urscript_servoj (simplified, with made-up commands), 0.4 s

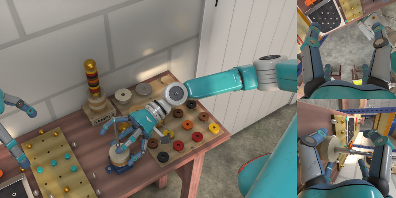R joints 43 35 -54 91 108 -27 -10, 491 6 77, 22 93 -29, 76 2 65, 98, tips 0 -58 123, 53 0 124, 0 53 124, -56 0 123. L joints 118 58 -93 76 -60 98 -50, 507 249 374, 0 0 -100, 0 -100 0, 126, tips 0 73 123, 73 0 123, 0 -73 123, -73 0 123. Torso joints 441. Camera 109 336 819, 42 -52 -74, -79 -61 -2
right: servoj([0.7539, 0.6078, -0.9493, 1.5801, 1.8795, -0.4726, -0.1788])
right: rq_move(57)
right: set_thumb([0.000, -0.058, 0.123])
right: set_index([0.053, 0.000, 0.124])
right: set_middle([0.000, 0.053, 0.124])
right: set_ring([-0.056, 0.000, 0.123])
left: servoj([2.0583, 1.0138, -1.6303, 1.3201, -1.0438, 1.7036, -0.8668])
left: rq_move(0)
left: set_thumb([0.000, 0.073, 0.123])
left: set_index([0.073, 0.000, 0.123])
left: set_middle([0.000, -0.073, 0.123])
left: set_ring([-0.073, 0.000, 0.123])
set_torso([0.441])

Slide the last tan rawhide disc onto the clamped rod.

right: servoj([0.8134, 0.7822, -1.0261, 1.6964, 1.7553, -0.4182, 0.0784])
right: rq_move(59)
right: set_thumb([0.000, -0.056, 0.123])
right: set_index([0.055, 0.000, 0.124])
right: set_middle([0.000, 0.055, 0.124])
